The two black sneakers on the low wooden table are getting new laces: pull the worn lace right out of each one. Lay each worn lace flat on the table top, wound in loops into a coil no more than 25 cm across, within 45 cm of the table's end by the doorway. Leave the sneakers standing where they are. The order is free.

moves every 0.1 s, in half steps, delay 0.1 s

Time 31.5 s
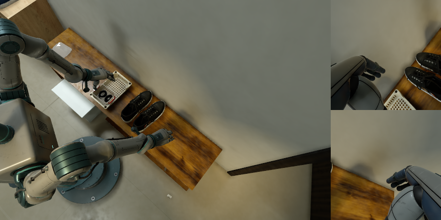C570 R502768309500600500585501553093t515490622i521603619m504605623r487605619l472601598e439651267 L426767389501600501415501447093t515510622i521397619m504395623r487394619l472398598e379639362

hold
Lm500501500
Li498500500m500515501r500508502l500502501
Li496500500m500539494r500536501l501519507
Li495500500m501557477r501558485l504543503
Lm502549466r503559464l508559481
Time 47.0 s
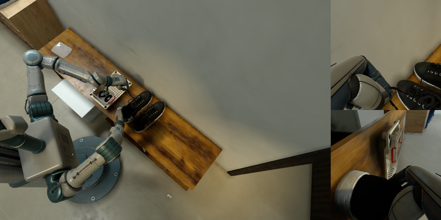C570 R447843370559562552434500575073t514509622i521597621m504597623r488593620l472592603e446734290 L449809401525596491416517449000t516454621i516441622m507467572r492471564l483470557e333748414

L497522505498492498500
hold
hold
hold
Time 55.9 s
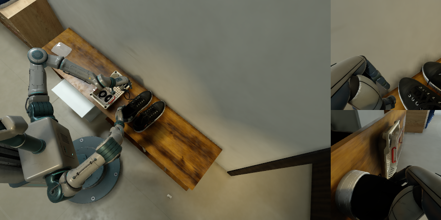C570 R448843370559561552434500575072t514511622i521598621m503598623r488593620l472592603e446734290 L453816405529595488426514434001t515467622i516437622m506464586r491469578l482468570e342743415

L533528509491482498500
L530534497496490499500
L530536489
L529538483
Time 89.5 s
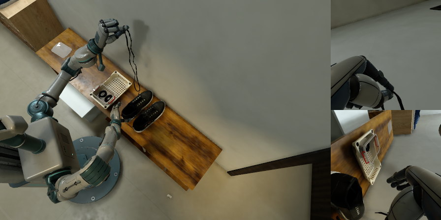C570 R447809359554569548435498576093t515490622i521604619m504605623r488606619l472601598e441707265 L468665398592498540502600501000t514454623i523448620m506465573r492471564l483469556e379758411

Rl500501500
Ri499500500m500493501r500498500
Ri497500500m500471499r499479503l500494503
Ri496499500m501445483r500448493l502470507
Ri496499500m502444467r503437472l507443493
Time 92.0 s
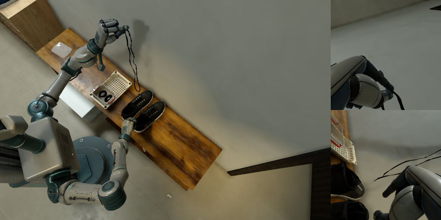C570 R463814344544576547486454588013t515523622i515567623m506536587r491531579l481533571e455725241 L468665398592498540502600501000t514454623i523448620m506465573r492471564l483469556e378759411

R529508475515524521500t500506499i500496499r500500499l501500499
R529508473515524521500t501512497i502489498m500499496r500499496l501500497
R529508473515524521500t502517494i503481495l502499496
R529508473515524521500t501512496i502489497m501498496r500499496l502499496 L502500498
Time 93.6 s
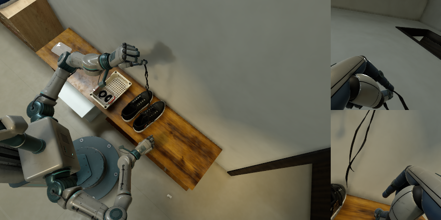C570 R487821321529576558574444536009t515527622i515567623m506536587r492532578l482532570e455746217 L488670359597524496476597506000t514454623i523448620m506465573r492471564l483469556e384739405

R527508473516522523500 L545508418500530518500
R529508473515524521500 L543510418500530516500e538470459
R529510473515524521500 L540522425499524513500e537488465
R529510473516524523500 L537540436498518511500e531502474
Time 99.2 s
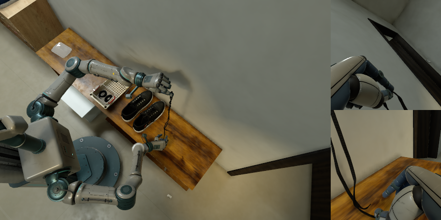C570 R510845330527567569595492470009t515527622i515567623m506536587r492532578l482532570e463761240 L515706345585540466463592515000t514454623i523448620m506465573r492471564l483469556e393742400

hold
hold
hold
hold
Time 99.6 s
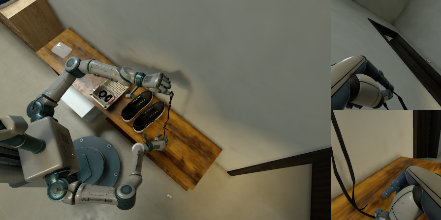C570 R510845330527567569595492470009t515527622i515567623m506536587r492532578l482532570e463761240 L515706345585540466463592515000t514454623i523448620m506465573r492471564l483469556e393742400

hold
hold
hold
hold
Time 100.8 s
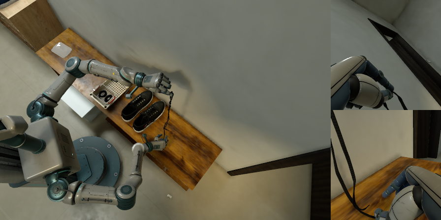C570 R510845330527567569595492470009t515527622i515567623m506536587r492532578l482532570e463761240 L515706345585540466463592515000t514454623i523448620m506465573r492471564l483469556e393742400

hold
hold
hold
hold
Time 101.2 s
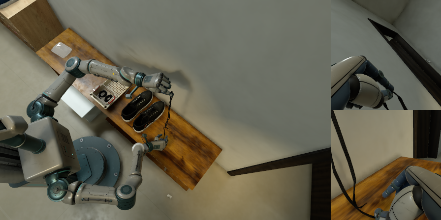C570 R510845330527567569595492470009t515527622i515567623m506536587r492532578l482532570e463761240 L515706345585540466463592515000t514454623i523448620m506465573r492471564l483469556e393742400

hold
hold
hold
hold
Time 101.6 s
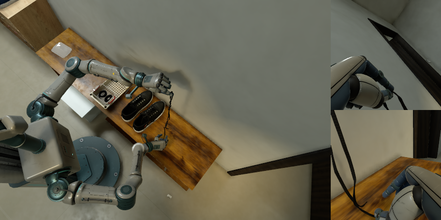C570 R510845330527567569595492470009t515527622i515567623m506536587r492532578l482532570e463761240 L515706345585540466463592515000t514454623i523448620m506465573r492471564l483469556e393742400

hold
hold
hold
hold
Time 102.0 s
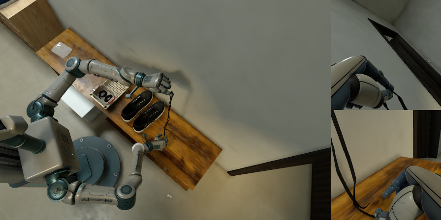C570 R510845330527567569595492470009t515527622i515567623m506536587r492532578l482532570e463761240 L515706345585540466463592515000t514454623i523448620m506465573r492471564l483469556e393742400

hold
hold
hold
hold
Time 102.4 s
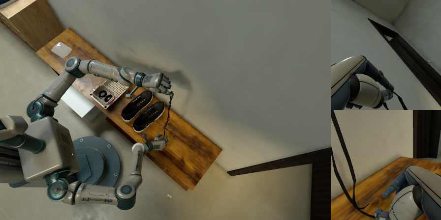C570 R510845330527567569595492470009t515527622i515567623m506536587r492532578l482532570e463761240 L515706345585540466463592515000t514454623i523448620m506465573r492471564l483469556e393742400

hold
hold
hold
hold
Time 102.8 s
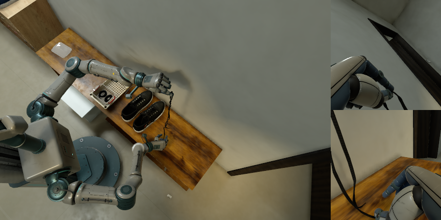C570 R510845330527567569595492470009t515527622i515567623m506536587r492532578l482532570e463761240 L515706345585540466463592515000t514454623i523448620m506465573r492471564l483469556e393742400

hold
hold
hold
hold
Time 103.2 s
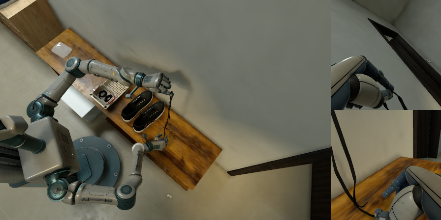C570 R510845330527567569595492470009t515527622i515567623m506536587r492532578l482532570e463761240 L515706345585540466463592515000t514454623i523448620m506465573r492471564l483469556e393742400

hold
hold
hold
R500506508t500505499i500496500
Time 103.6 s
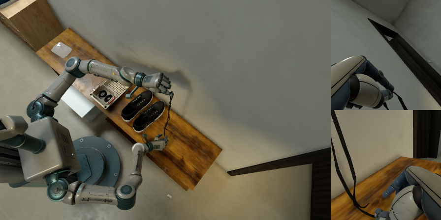C570 R510845330527567569595492470009t515527622i515567623m506536587r492532578l482532570e463761240 L515706345585540466463592515000t514454623i523448620m506465573r492471564l483469556e393742400

R498516517t501511497i501490498m500499497r500499497l501500498
R496526528t500505499i500495499m500500499r500500499l500501500
R496530536t500507498i501492499m500499497r500499497l501500498
R500528535t501511496i502489497m501498496r500499496l501499496
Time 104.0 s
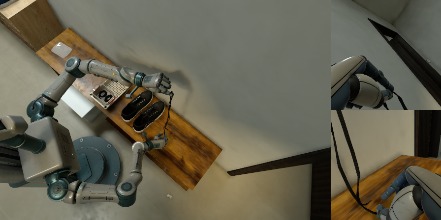C570 R510848333527567569595492470000t516535621i516560622m506535585r492531577l482532569e463763244 L515706345585540466463592515000t514454623i523448620m506465573r492471564l483469556e393742400

R502526528t502516494i503484495
R505522523t499492503i498510502m500502504r500501502l500501502
R507520521m500501503l500501502
R508516517i498510502m500501503l500501502
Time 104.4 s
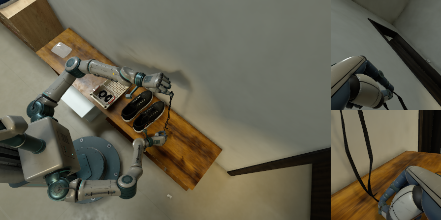C570 R510854340527567569595492470000t516541619i517554620m507535583r492531575l483531566e463768251 L515706345585540466463592515000t514454623i523448620m506465573r492471564l483469556e393742400

R505512511m500501502l500500503
hold
hold
R498500500
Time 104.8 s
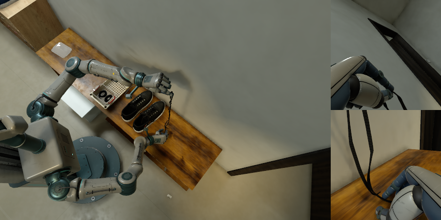C570 R512856343527567569595492470003t515532622i516564622m507536587r492532578l482532570e462771255 L515706345585540466463592515000t514454623i523448620m506465573r492471564l483469556e393742400

hold
hold
hold
hold
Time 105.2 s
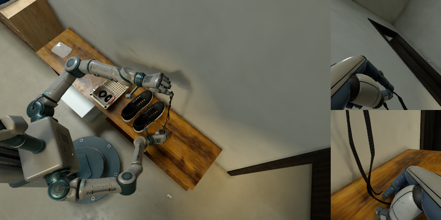C570 R511856343527567569595492470004t515532622i516564622m507536587r492532578l482532570e462770255 L515706345585540466463592515000t514454623i523448620m506465573r492471564l483469556e393742400

hold
hold
hold
Rt500507500i501495499
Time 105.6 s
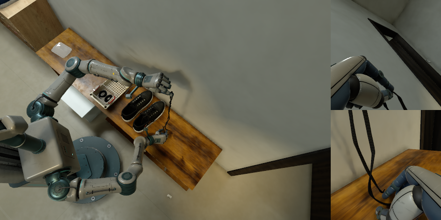C570 R511856343527567569595492470004t515532622i516564622m507536587r492532578l482532570e462770255 L515706345585540466463592515000t514454623i523448620m506465573r492471564l483469556e393742400

hold
hold
Rt500505500i499503501
Rt500504500
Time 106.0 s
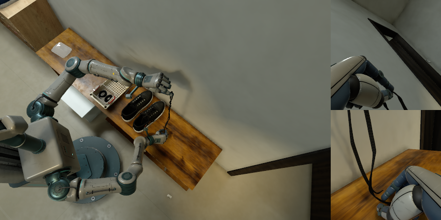C570 R511856343527567569595492470000t515538622i516559621m507536587r492532578l482532570e462770255 L515706345585540466463592515000t514454623i523448620m506465573r492471564l483469556e393742400

Rt500505500
Rt500505499i501496499
Rm500499499
hold
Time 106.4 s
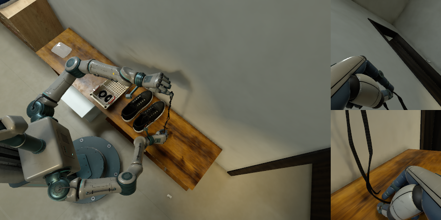C570 R511856343527567569595492470000t515540623i516562622m506537588r492532578l482532570e462770255 L515706345585540466463592515000t514454623i523448620m506465573r492471564l483469556e393742400

Ri499505501
Rt500506499
Ri499504501
Ri500498500
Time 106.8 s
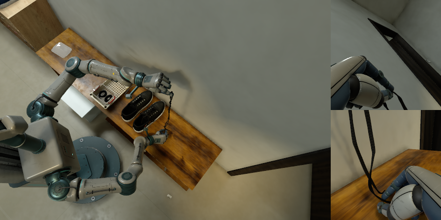C570 R511856343527567569595492470000t515540623i516563622m506537588r492532578l482532570e462770255 L515706345585540466463592515000t514454623i523448620m506465573r492471564l483469556e393742400

Rt499507499i500496500
Rt499503498i501495499
Rt499503498i501495499
hold
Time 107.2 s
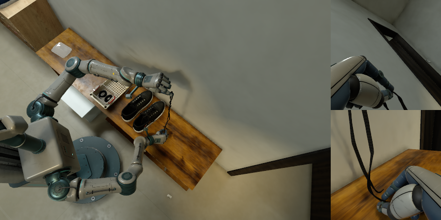C570 R511856343527567569595492470000t516541624i516560622m506538588r492532578l482532570e462770255 L515706345585540466463592515000t514454623i523448620m506465573r492471564l483469556e393742400

Rt499506499
Ri500498499
hold
Rt499507499i500499500
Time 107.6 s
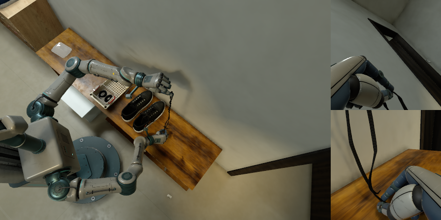C570 R511856343527567569595492470000t516541623i517557621m506537588r492532578l482532570e462770255 L515706345585540466463592515000t514454623i523448620m506465573r492471564l483469556e393742400

Ri499508502
Ri499507502
Ri500497499
Ri500496499
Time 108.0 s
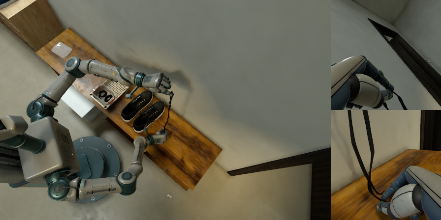C570 R511856343527567569595492470000t516541624i516562622m506538588r492532578l482532570e462770255 L515706345585540466463592515000t514454623i523448620m506465573r492471564l483469556e393742400

hold
Ri499505501
hold
hold
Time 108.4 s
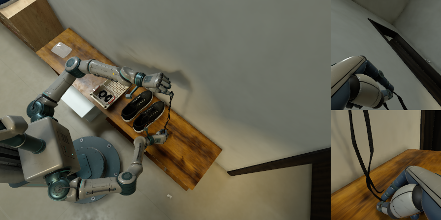C570 R511856343527567569595492470000t516541624i516559622m506538588r492532578l482532570e462770255 L515706345585540466463592515000t514454623i523448620m506465573r492471564l483469556e393742400

Rt500512496i500499500m500498498r500499499
Rt499507497i500501500m500498499r500499500
Rt499502498i501496500
Rt498504498i501496499
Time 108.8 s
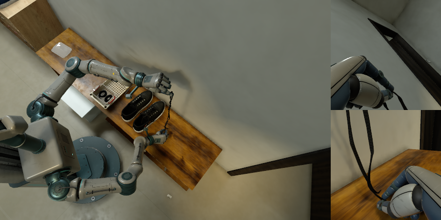C570 R511856343527567569595492470000t517544623i516562622m506538588r492531578l482532570e462770255 L515706345585540466463592515000t514454623i523448620m506465573r492471564l483469556e393742400

Rt498505499i500495499
Ri500497499
Ri500499500
Ri500498500
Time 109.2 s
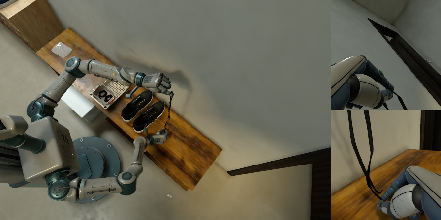C570 R511856343527567569595492470000t517543624i516558621m506538588r492531579l482532570e462770255 L515706345585540466463592515000t514454623i523448620m506465573r492471564l483469556e393742400

Ri500499500
Ri500496499
Ri501496499
Ri501496499
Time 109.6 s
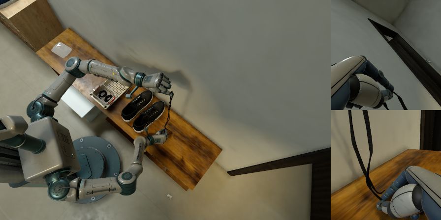C570 R511856343527567569595492470000t517542624i516558621m506538588r492531579l482532570e462770255 L515706345585540466463592515000t514454623i523448620m506465573r492471564l483469556e393742400

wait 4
Rt499511495i500496499m500498498r500500498
Rt500518492i501490497m500498496r500499496l501500497
Rt501523489i503484494l501499496
Rt501523489i503484494m501498496r500499496l502499496
Rm501498496r500499496l502499496
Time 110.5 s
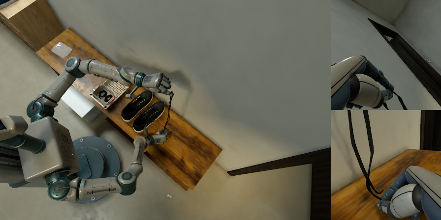C570 R511856343527567569595492470000t518545623i518555621m506537586r492530575l483531567e462770255 L515706345585540466463592515000t514454623i523448620m506465573r492471564l483469556e393742400

Rm500498496r500499496l501500496
Rm500498496r500499496l501499496
Rm500498496r500499496l501500496
Rm501498496r500499496
Rr500499496l500500498
R500498500t500521490m500498496r500499496l500500498
R502490500t500519491i501486495r500500496
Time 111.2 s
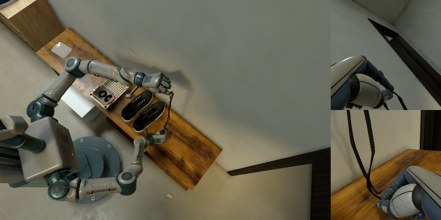C570 R511856343527567569595492470000t518545623i518555621m506537584r492528568l484530559e462770255 L515706345585540466463592515000t514454623i523448620m506465573r492471564l483469556e393742400

R505480497i501487496m500498496l500501499
R508464492t500518492i501488496m501498496r500500497
R512450489t500517492r500500497
R514442489m501498496
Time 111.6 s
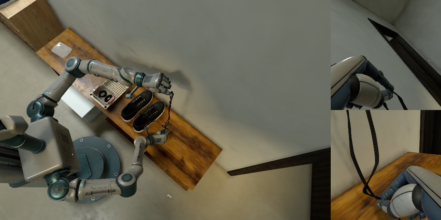C570 R513851342527567569595492470000t517545623i518555621m506536583r492528565l483531557e463767253 L515706345585540466463592515000t514454623i523448620m506465573r492471564l483469556e393742400

R512444491t499517493i501489496r499501498e502464475
R509458494e501474479
R505474495m500498496e500488484
R502490498t500516493e500496492
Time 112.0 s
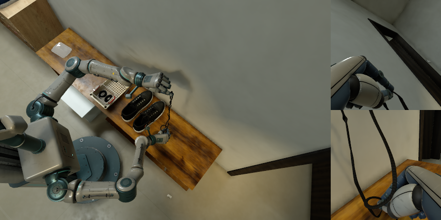C570 R515840340527567569595492470000t517545623i517555621m506536583r492529564l483531557e464760248 L515706345585540466463592515000t514454623i523448620m506465573r492471564l483469556e393742400

R502494500
Rm501499496
hold
Rm501499496
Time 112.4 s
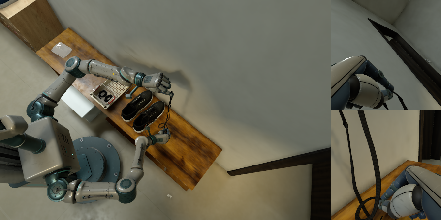C570 R515839340527567569595492470000t517545623i517555621m506536582r492529564l483531557e464759247 L515706345585540466463592515000t514454623i523448620m506465573r492471564l483469556e393742400

hold
Rm500499496
hold
Rm500499496
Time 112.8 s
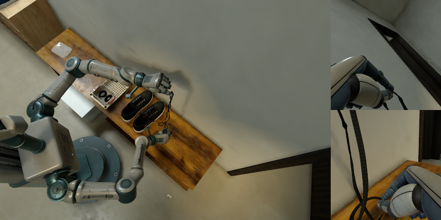C570 R515839340527567569595492470000t517545623i517555621m506536581r492529564l483531557e464759247 L515706345585540466463592515000t514454623i523448620m506465573r492471564l483469556e393742400

Rm501499496
Rm501499496
Rm501499496
hold
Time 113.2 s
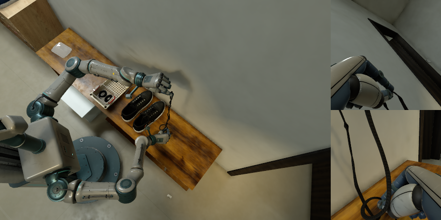C570 R515839339527567569595492470000t517545623i517555621m506537580r492529564l483531557e464759247 L515706345585540466463592515000t514454623i523448620m506465573r492471564l483469556e393742400

Rm500499496
hold
hold
Rm501499496
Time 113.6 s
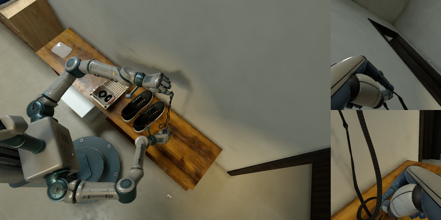C570 R515839339527567569595492470000t517545623i517555621m506537579r492529564l483531557e464759247 L515706345585540466463592515000t514454623i523448620m506465573r492471564l483469556e393742400

Rm501499496
hold
hold
hold
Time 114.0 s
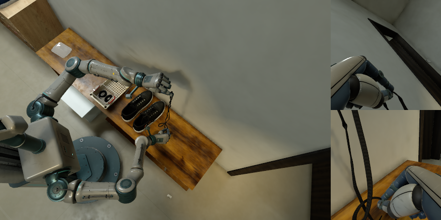C570 R515839340527567569595492470000t517545623i517555621m506536577r492529564l483531557e464759247 L515706345585540466463592515000t514454623i523448620m506465573r492471564l483469556e393742400

hold
Rm500499497
hold
hold
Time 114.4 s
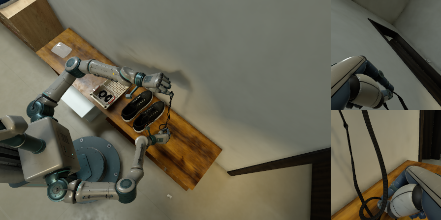C570 R515839340527567569595492470000t517545623i517555621m506536577r492529564l483531557e464759247 L515706345585540466463592515000t514454623i523448620m506465573r492471564l483469556e393742400

Rm501499497
hold
hold
Rm500499497
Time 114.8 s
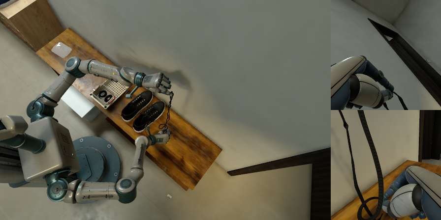C570 R515839340527567569595492470000t517545623i517555621m507536576r492529564l483531557e464759247 L515706345585540466463592515000t514454623i523448620m506465573r492471564l483469556e393742400

hold
hold
hold
R508490492495500497500m501499498
